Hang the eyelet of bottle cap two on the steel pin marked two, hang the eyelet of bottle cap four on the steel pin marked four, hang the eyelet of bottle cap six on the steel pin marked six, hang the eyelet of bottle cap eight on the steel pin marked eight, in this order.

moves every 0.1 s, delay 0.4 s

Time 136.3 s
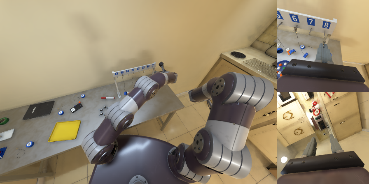C551 R636613336596519522477596517045e565546286 L538632408470550581594500535002e509576316 E509551

hold
L498499499
hold
hold
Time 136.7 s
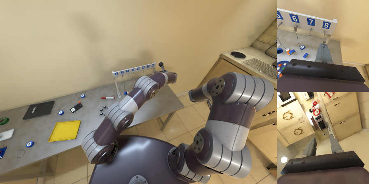C551 R636613336596519522477596517045e565546286 L538632408470550581594500534002e509576316 E509551

L498499499
hold
hold
hold
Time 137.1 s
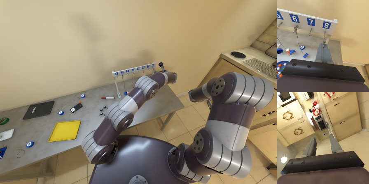C551 R636613336596519522477596517045e565546286 L537632408470550581594500534002e509576316 E509551

hold
L498499501
L497499503
L496499504
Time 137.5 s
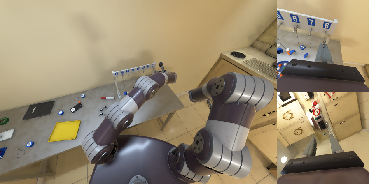C551 R636613336596519522477596517045e565546286 L537632408470550581594500534002e509576316 E509551

L496499504
L496499504
L497499504
L497499504
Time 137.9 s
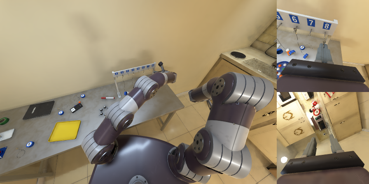C551 R636613336596519522477596517045e565546286 L537632409470550581594500535002e509577316 E509551

L497499503
L497499503
L498498502
L498498501
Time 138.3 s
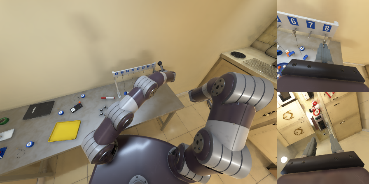C551 R636613336596519522477596517045e565546286 L536633411470550581594500535002e509578317 E509551

hold
hold
hold
hold
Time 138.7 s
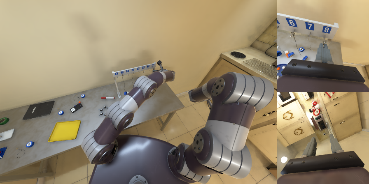C551 R636613336596519522477596517045e565546286 L535632413470550581594500534002e508579318 E509551

L498499500
L498499501
L498500502
L497500503
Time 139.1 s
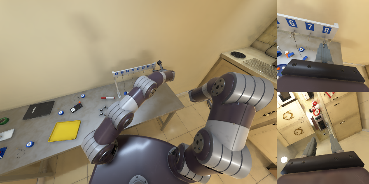C551 R636613336596519522477596517045e565546286 L535632413470550581594500534002e508579318 E509551

L497499503
L497499503
L497499502
L498499501500500500514
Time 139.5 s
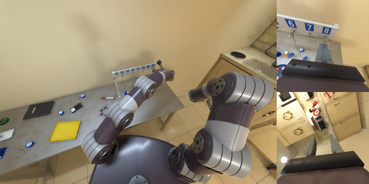C551 R636613336596519522477596517045e565546286 L535633414470550581594500535002e508579319 E509551

hold
hold
hold
L499498498
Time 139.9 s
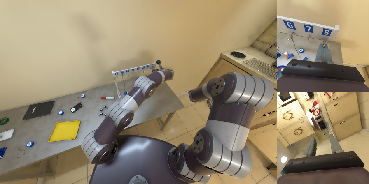C551 R636613336596519522477596517045e565546286 L534633416470550581594500535002e508580320 E509551

L500498494
L502497488500500500518
L506494479
L510492470500500500519
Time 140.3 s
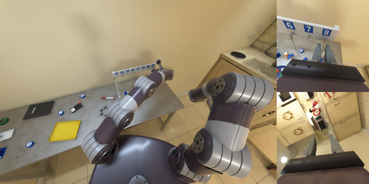C551 R636613336596519522477596517045e565546286 L534633416470550581594500535016e508580320 E509551

L513490462
L513490458500500500518
L512490460
L511491466
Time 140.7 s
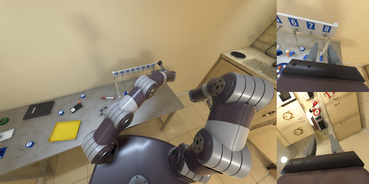C551 R636613336596519522477596517045e565546285 L537631409470550581594500534047e509577317 E509551

L508493475
L504496484
L501499492
L499499497
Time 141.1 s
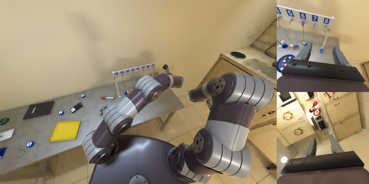C551 R636613337596519522477596517045e565546286 L542627393471550582594500534070e510569308 E509551

hold
hold
hold
hold
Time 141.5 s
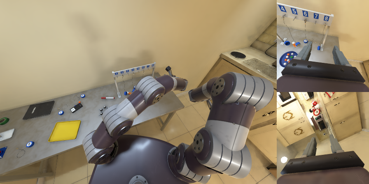C551 R636613337596519522477596517045e565546286 L545626388470550581594500534070e511567304 E509551

hold
hold
hold
hold
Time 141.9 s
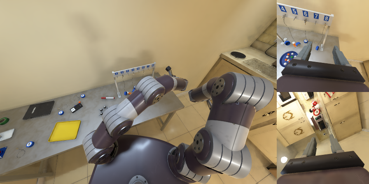C551 R636613337596519522477596517045e565546286 L545626388470550581594500534070e511567304 E509551

hold
hold
hold
hold
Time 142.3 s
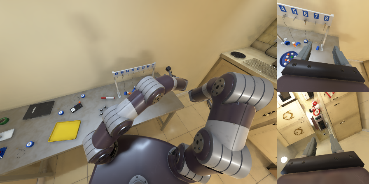C551 R636613337596519522477596517045e565546286 L545626388470550581594500534070e511567304 E509551

hold
hold
hold
hold
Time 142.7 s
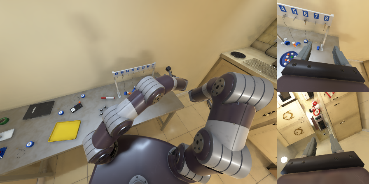C551 R636613337596519522477596517045e565546286 L545626388470550581594500534070e511567304 E509551

hold
hold
hold
hold
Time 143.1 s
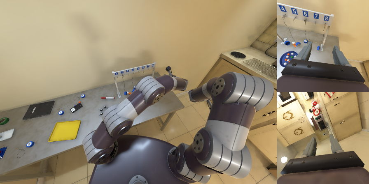C551 R636613337596519522477596517045e565546286 L545626388470550581594500534070e511567304 E509551

hold
hold
hold
hold
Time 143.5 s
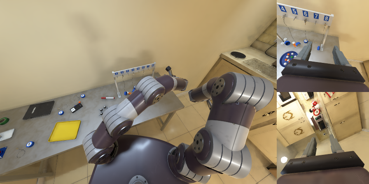C551 R636613337596519522477596517045e565546286 L545626388470550581594500534070e511567304 E509551

hold
hold
hold
hold
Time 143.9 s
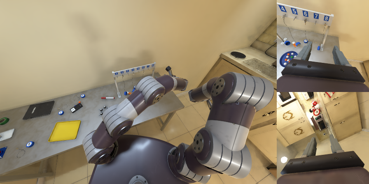C551 R636613337596519522477596517045e565546286 L545626388470550581594500534070e511567304 E509551

hold
hold
hold
hold
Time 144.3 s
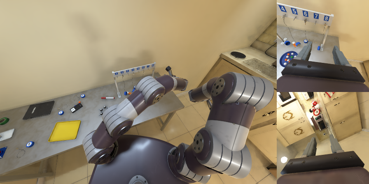C551 R636613337596519522477596517045e565546286 L545626388470550581594500534070e511567304 E509551

done
